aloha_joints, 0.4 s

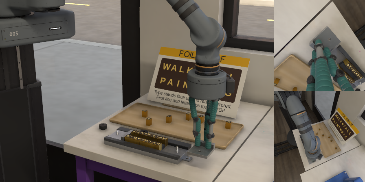R joints -24 -9 77 61 -13 48 -4, 601 322 69, 1 1 -100, 41 -91 0, 20. Torso joints 868. Camera 1334 -431 587, -77 55 -34, 58 81 -1
[-0.419, -0.157, 1.347, 1.063, -0.220, 0.837, -0.062, 0.15, 0.868]

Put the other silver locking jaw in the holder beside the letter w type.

[-0.291, -0.354, 1.203, 1.462, -0.136, 0.542, -0.711, 0.10, 0.868]
